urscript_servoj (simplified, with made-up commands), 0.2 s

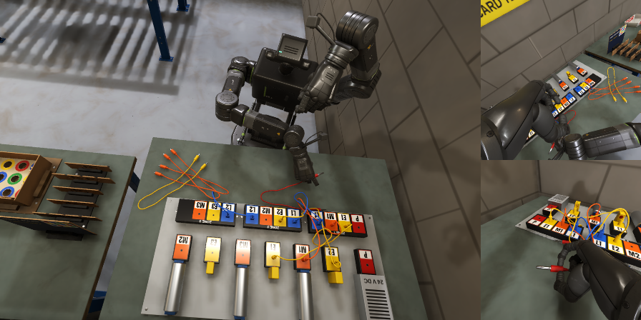R joints 122 -4 -87 77 76 -54 80, 548 258 872, -17 48 -86, 94 34 0, 1, tips 17 34 107, 24 56 108, 7 45 62, -10 42 56, -22 42 51. L joints 164 12 -83 42 104 -102 43, 543 77 1246, 0 -26 -96, -100 0 0, 12, tips 17 -28 106, 17 -66 108, 6 -43 74, -10 -41 66, -21 -39 59. Torso joints 83. Base. Camera 1040 27 1742, -47 -9 -88, -32 94 8
right: servoj([2.1332, -0.0709, -1.5173, 1.3469, 1.3342, -0.9481, 1.3914])
right: rq_move(252)
right: set_thumb([0.017, 0.034, 0.107])
right: set_index([0.024, 0.056, 0.108])
right: set_middle([0.007, 0.045, 0.062])
right: set_ring([-0.010, 0.042, 0.056])
right: set_little([-0.022, 0.042, 0.051])
left: servoj([2.8625, 0.2143, -1.4529, 0.7354, 1.8145, -1.7781, 0.7556])
left: rq_move(224)
left: set_thumb([0.017, -0.028, 0.106])
left: set_index([0.017, -0.066, 0.108])
left: set_middle([0.006, -0.043, 0.074])
left: set_ring([-0.010, -0.041, 0.066])
left: set_little([-0.021, -0.039, 0.059])
set_torso([0.083])
set_base([0.000, 0.000, 0.0000])

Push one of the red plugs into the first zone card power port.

right: servoj([2.1555, 0.0133, -1.5181, 1.4655, 1.3608, -0.9592, 1.3732])
right: rq_move(255)
right: set_thumb([0.020, 0.045, 0.101])
right: set_index([0.021, 0.046, 0.101])
right: set_ring([-0.010, 0.043, 0.056])
right: set_little([-0.021, 0.042, 0.051])
left: servoj([2.8597, 0.2157, -1.4533, 0.7400, 1.8146, -1.7763, 0.7582])
left: rq_move(223)
left: set_thumb([0.018, -0.027, 0.107])
left: set_middle([0.006, -0.043, 0.073])
left: set_ring([-0.010, -0.041, 0.065])
set_base([0.000, 0.000, -0.0004])
